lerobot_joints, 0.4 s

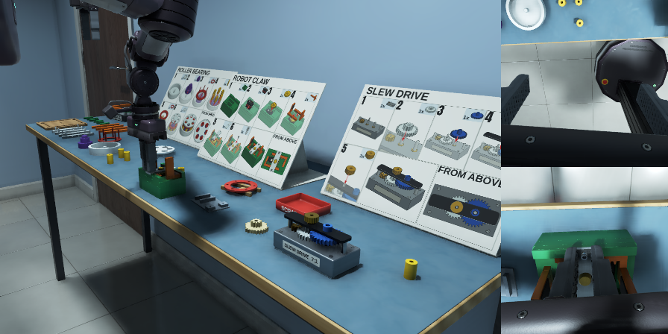R joints 74 1 -101 81 -77 -15 159, 394 66 72, 0 0 -100, -19 98 0, 13. L joints 9 128 2 125 -75 37 128, 348 376 383, 0 0 -100, 0 -100 0, 110. Torso joints 811. Base. Camera 82 -943 375, 49 82 -29, 86 -51 0
{"right_j1.pos": 73.7, "right_j2.pos": 1.2, "right_j3.pos": -100.8, "right_j4.pos": 81.4, "right_j5.pos": -76.5, "right_j6.pos": -14.8, "right_j7.pos": 158.9, "right_grip.pos": 12, "left_j1.pos": 8.7, "left_j2.pos": 128.2, "left_j3.pos": 2.4, "left_j4.pos": 125.1, "left_j5.pos": -75.3, "left_j6.pos": 37.2, "left_j7.pos": 127.9, "left_grip.pos": 100, "t1.pos": 810.9, "forward.pos": 0.0, "left.pos": 0.0, "turn_left.pos": 0.0}

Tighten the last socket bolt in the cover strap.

{"right_j1.pos": 80.5, "right_j2.pos": -0.6, "right_j3.pos": -108.6, "right_j4.pos": 83.3, "right_j5.pos": -70.4, "right_j6.pos": -7.7, "right_j7.pos": 113.9, "right_grip.pos": 12, "left_j1.pos": 8.7, "left_j2.pos": 128.3, "left_j3.pos": 2.4, "left_j4.pos": 125.0, "left_j5.pos": -75.3, "left_j6.pos": 37.4, "left_j7.pos": 127.8, "left_grip.pos": 100, "t1.pos": 810.0, "forward.pos": 0.0, "left.pos": 0.0, "turn_left.pos": 0.0}
